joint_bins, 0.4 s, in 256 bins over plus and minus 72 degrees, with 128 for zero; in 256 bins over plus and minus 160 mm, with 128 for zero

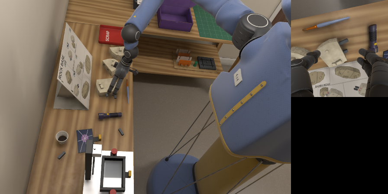R joints 83 66 -110 124 -60 -26 69, 595 -371 105, 22 3 -98, 28 95 9, 116, tips 0 -70 177, 15 68 179, -15 68 179. Torso joints 849. Base. Camera 722 578 1290, -20 -58 -79, -98 9 18

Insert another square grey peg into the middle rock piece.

122 134 123 125 152 119 75 254 128 120 128 128 136 128 128 136 128 129 128 128 128
